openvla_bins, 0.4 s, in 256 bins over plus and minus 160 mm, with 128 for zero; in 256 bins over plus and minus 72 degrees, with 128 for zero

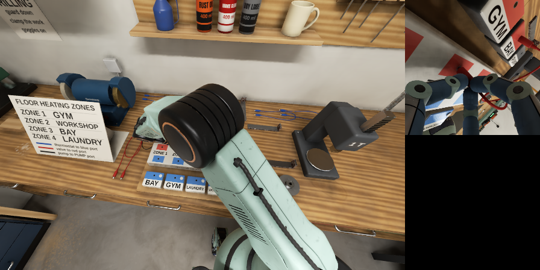R -19 58 664, 73 30 62, 67 -51 -54, 4, tips 0 -15 146, 7 2 143, -7 2 143. Base. Camera 675, 0 -58 -82

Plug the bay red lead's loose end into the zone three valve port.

128 129 131 128 128 128 10 128 129 128 128 128 128 128 128 128 128 128 128
